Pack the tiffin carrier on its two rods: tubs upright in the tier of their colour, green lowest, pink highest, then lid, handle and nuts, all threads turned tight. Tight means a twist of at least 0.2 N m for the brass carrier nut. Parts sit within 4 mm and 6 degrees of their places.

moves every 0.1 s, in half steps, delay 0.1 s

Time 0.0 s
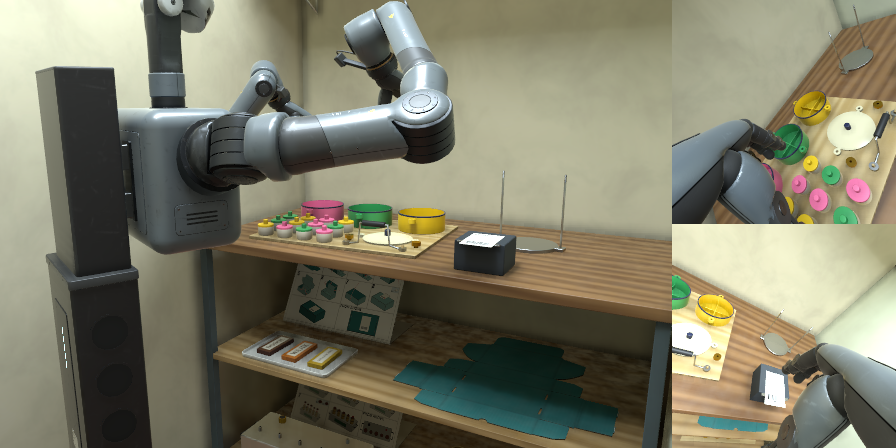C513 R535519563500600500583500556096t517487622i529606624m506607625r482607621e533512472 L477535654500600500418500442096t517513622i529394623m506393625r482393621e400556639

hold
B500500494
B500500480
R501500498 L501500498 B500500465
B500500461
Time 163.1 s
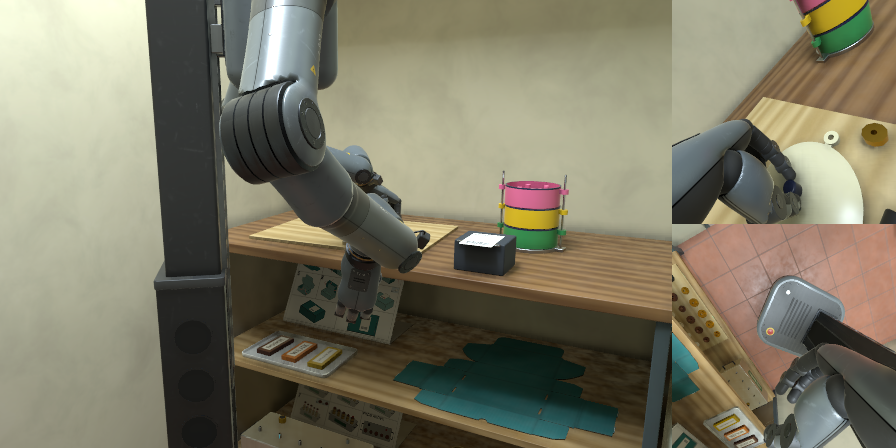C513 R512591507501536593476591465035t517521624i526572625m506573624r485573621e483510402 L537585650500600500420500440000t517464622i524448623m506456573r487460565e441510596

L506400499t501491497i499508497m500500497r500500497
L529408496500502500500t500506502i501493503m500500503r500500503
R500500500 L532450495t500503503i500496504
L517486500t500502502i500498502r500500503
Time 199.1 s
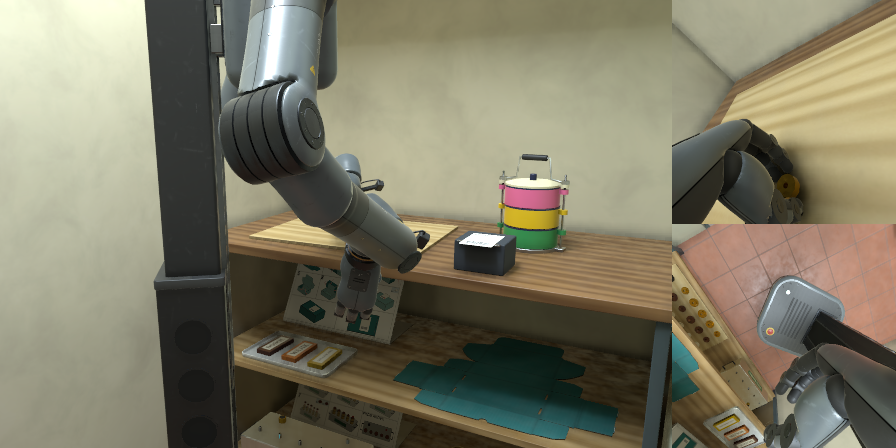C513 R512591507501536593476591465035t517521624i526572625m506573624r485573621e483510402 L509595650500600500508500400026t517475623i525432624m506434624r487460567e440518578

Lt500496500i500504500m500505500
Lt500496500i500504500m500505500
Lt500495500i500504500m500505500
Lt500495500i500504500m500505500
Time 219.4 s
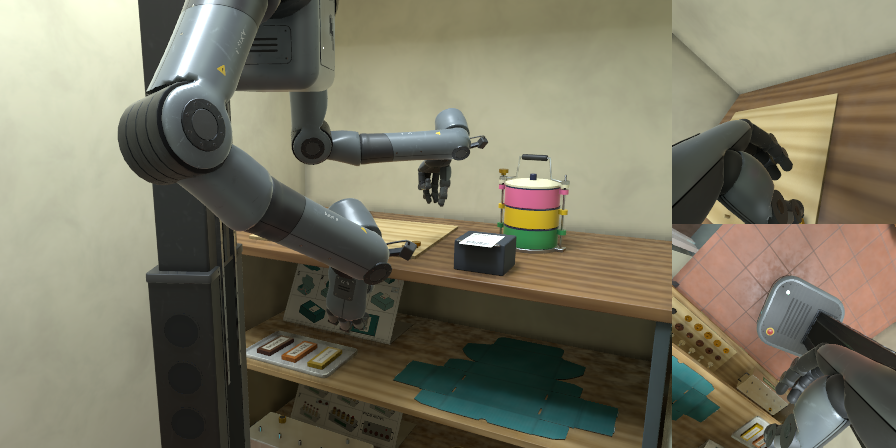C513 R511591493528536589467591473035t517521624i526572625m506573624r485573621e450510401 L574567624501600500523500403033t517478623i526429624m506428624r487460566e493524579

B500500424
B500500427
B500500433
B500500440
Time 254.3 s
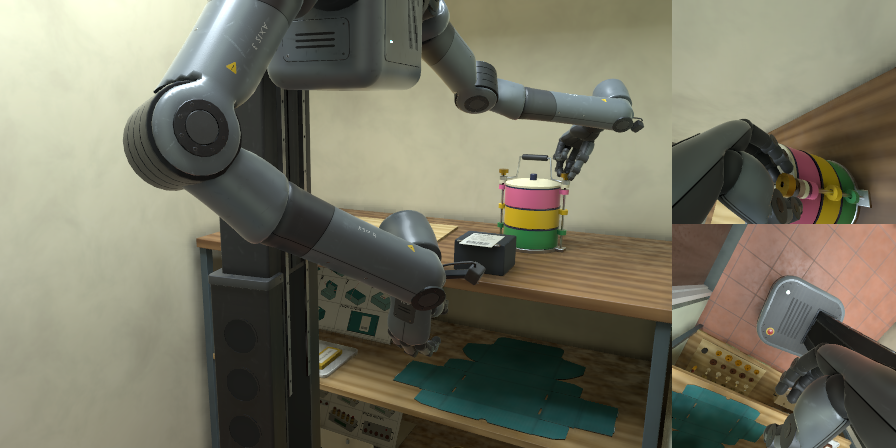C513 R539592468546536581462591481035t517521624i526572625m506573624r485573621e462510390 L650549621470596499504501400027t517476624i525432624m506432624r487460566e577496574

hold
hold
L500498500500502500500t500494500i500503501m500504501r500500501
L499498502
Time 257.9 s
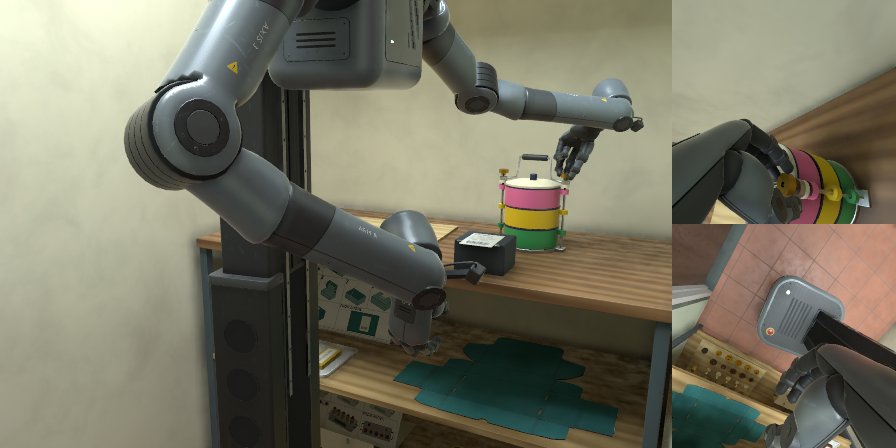C513 R539592468546536581462591481035t517521624i526572625m506573624r485573621e462510390 L650549621471596499504500400027t517475624i525432625m506431624r487459562e577497574

Lr500501504
Li500499500
hold
L501500498r500500501
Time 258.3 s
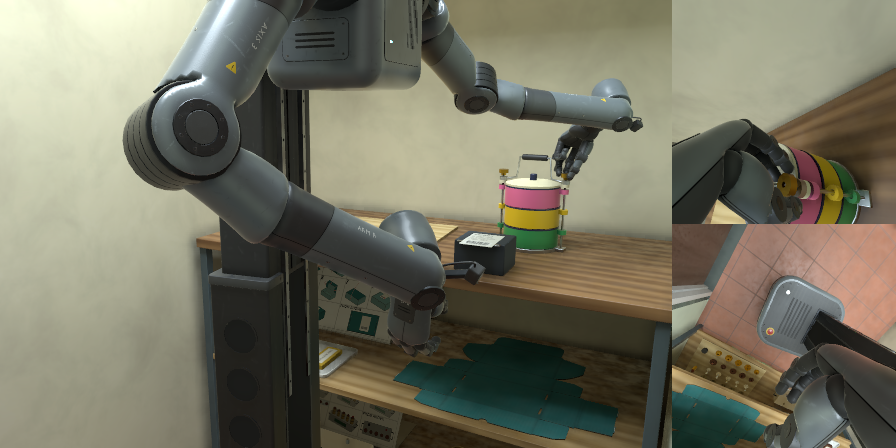C513 R539592468546536581462591481035t517521624i526572625m506573624r485573621e462510390 L650549621471596499504500400027t517475624i525431625m506431624r487460566e577497574

hold
hold
L499500502500502500500t500496500i500503500m500502501
L499500502500504500500t500494500i499506500m500504501
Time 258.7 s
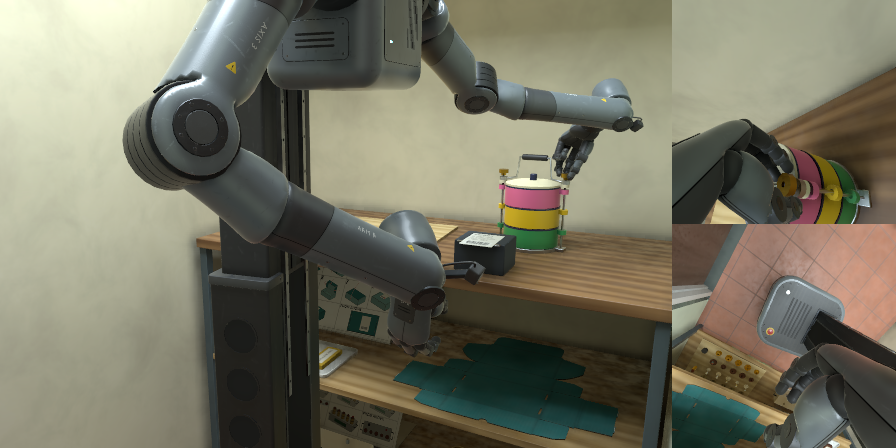C513 R539591468546536581462591481035t517521624i526572625m506573624r485573621e462510390 L650549621471596499503500400026t517474624i525432625m506431624r487460567e577497574

L500498500500504500500m500505500
L499500497500510500500t501494499i500503499m500503499
L499502494500546500500t502484495i499508497m500506497r500500498
L498502492498586499500t502478492i499511496m500509496r500500497e403510565
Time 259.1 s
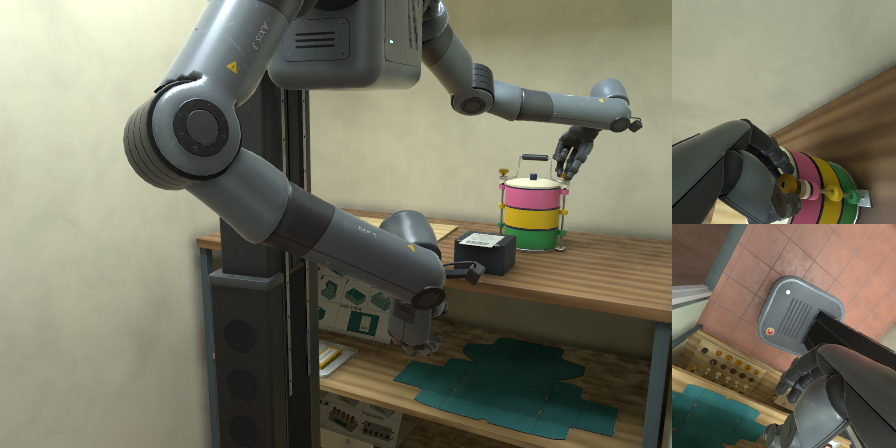C513 R539592468546536581462590481035t517521624i526572625m506573624r485573621e462510390 L650549621471596504487501401019t517470624i525435625m506434625r487460566e571498577

L493500493498602499500t502481493
L490500493498606499500t502481493i499511497m500511496r500500497
L491502496497606501500i499512497r500500497
L489502498499606502500t501480493i499513496r500500497
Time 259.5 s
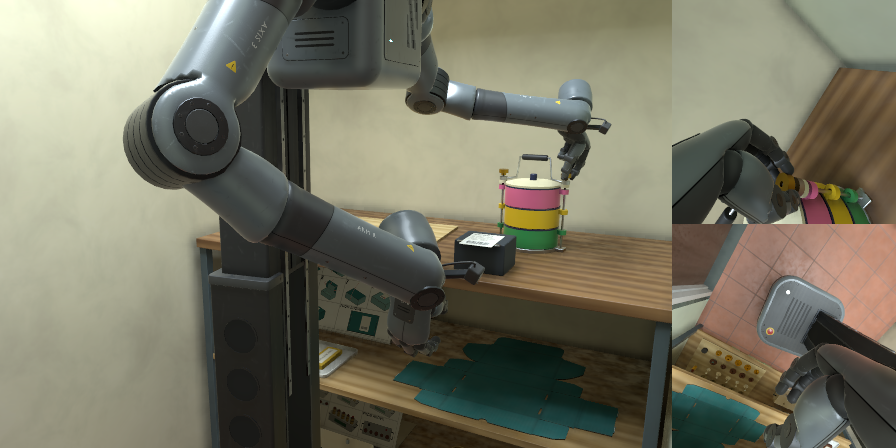C513 R539591468546536581462591481035t517521624i526572625m506573624r485573621e462510390 L650549620482595524420500440017t518468623i525435625m506434624r487460562e548495592

L490502500498604499500m500512495r500500497e430442549
L493502503498598499500t501481493r500500497e454426546
L497500505498560499500t501482494i499511497m500511496
L499500504498520499500i499510497r500499498
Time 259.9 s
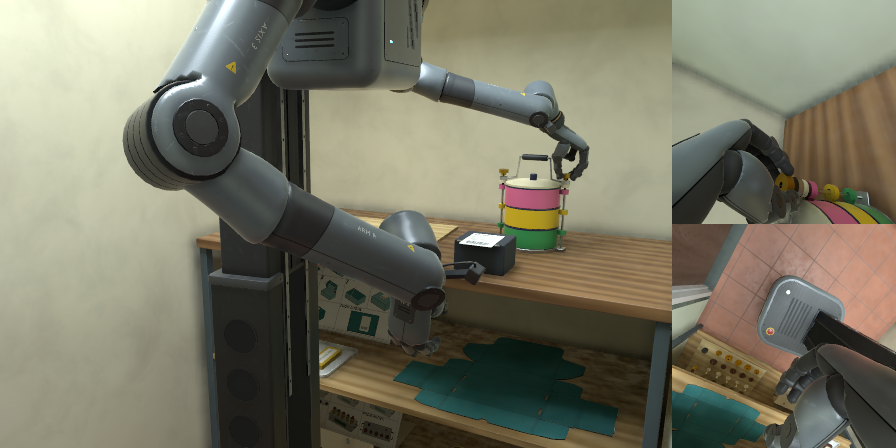C513 R538591468546536581462591481035t517521624i526572625m506573624r485573621e462510390 L649549620501595530400500502017t517468623i525436624m506434624r487460559e538483600

Lt501482494
Lt501483494m500510496r500499499
L502500501500496500500t501487496i499507498m500507497
L502500501500484500500t500495499i500502499m500502499
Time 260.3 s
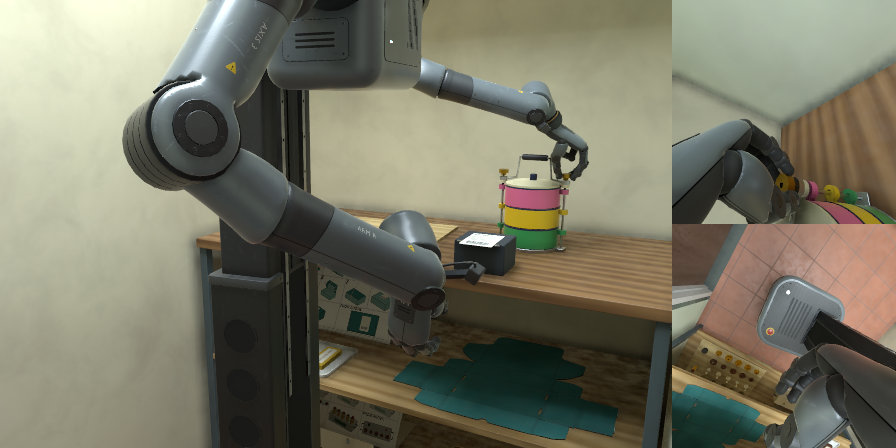C513 R539592468546536581462591481035t517521624i526572625m506573624r485573621e462510390 L649549620501595530400500502017t517469623i525436624m506434624r487459557e538483600

L503500499500466500500t500501500i500499500m500499500
L506502499500436500500i500499500m500499500
L506502499502410501500t500501500i500498500m500498500r500501501
L506500499502396501500t500502500i500498500m500498500
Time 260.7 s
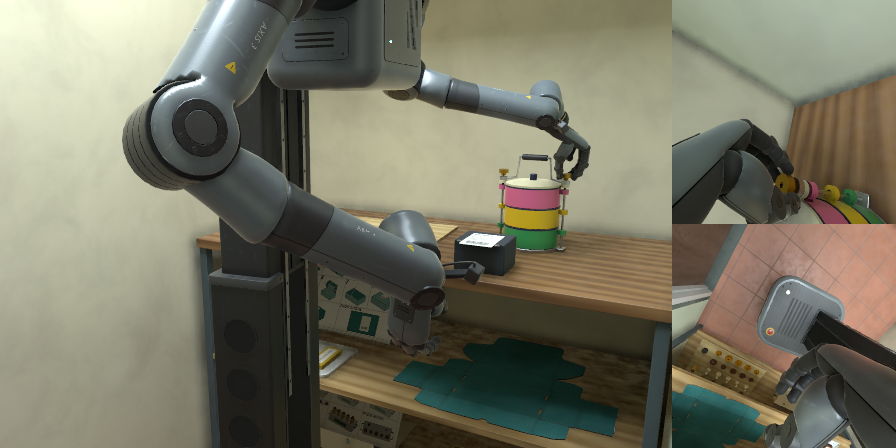C513 R539591468546536581462591481035t517521624i526572625m506573624r485573621e462510390 L649549620488596527409500458021t517470623i525433624m506432625r487459558e543493594

L507498500502394501500i500498500m500498500e591536448
L508498503502394501500i500498500
L507498504502396501500i500499500
L502498504502408501500t500502500i500501500m500501500r500500503
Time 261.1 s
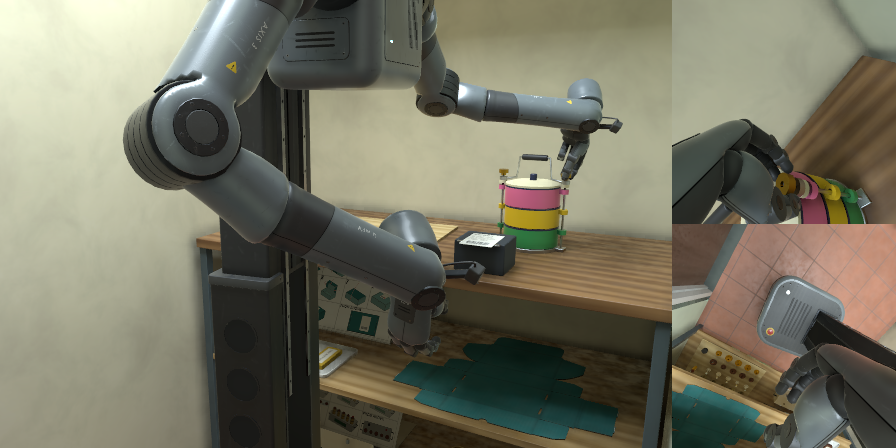C513 R539592468546536581462591481035t517521624i526572625m506573624r485573621e462510390 L650549621473596509468500405025t517472623i526431624m506430625r487460558e565499582

L501496503503426502500t500503500i500501500r500500505
L501498503501456503500r500500506
hold
L497500501
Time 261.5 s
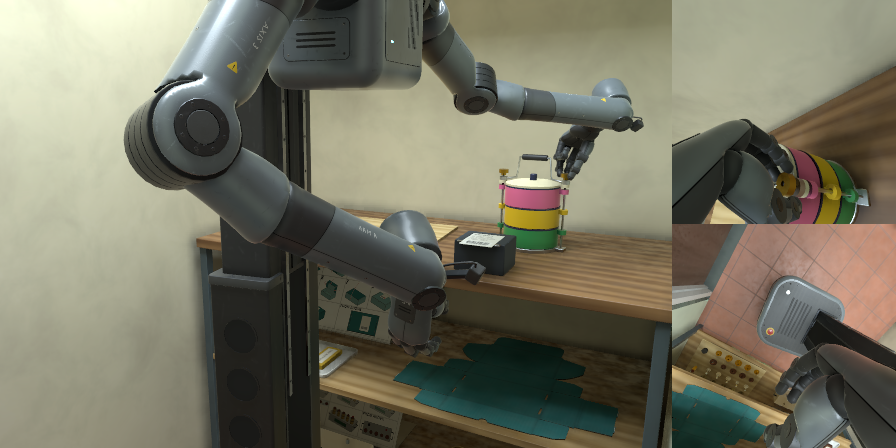C513 R539592468546536581462591481035t517521624i526572625m506573624r485573621e462510390 L650549621470596499503500400027t516475623i525431624m506431625r487460564e577497574

hold
hold
hold
L500484500
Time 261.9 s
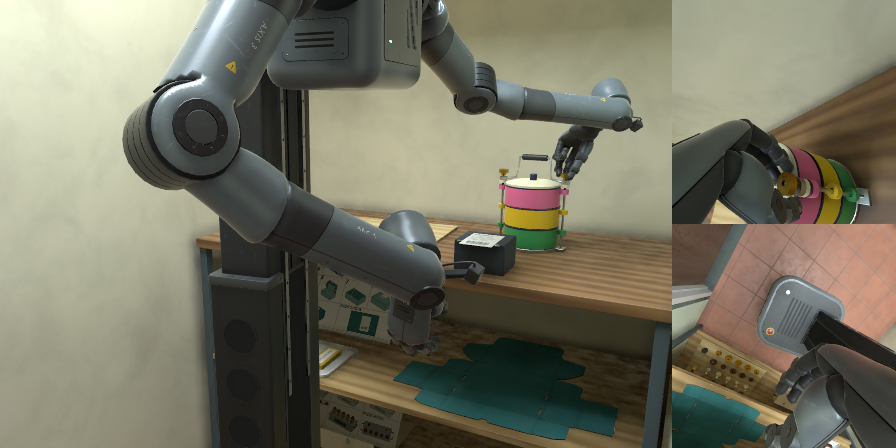C513 R539591468546536581462591481035t517521624i526572625m506573624r485573621e462510390 L650549621470596499503500400027t516475623i525431624m506431625r487460565e577497574

L500468500
L500464500
L497470501r500500501
L500482500
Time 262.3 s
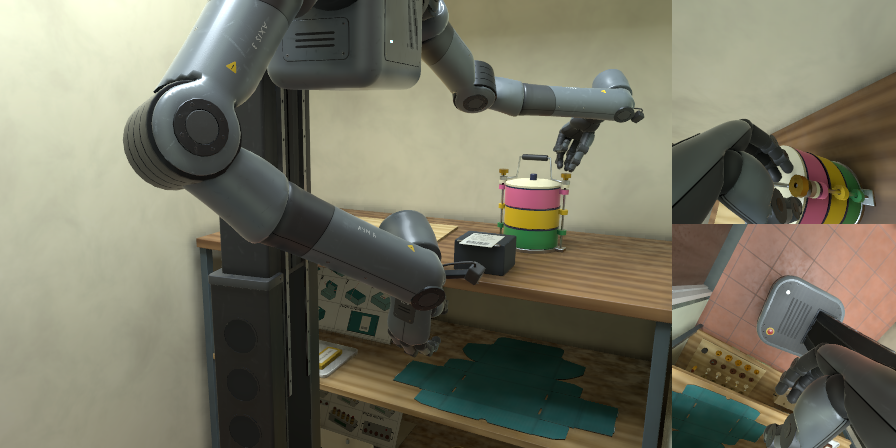C513 R539591468546536581462591481035t517521624i526572625m506573624r485573621e462510390 L650542621471596499503500400027t516475623i525432624m506431625r487460565e576496575

L500494500r500500501
Lr500500501
hold
hold
hold
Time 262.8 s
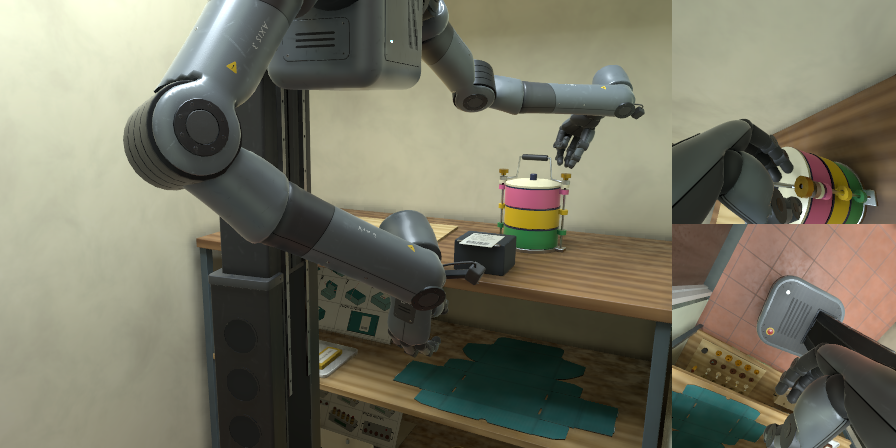C513 R539591468546536581462591481035t517521624i526572625m506573624r485573621e462510390 L650542621470596499503500400027t516475623i525432624m506431625r487460566e576495576

hold
L498498499
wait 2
Lt500502500i500498500m500499500
hold
L500500500i500499500
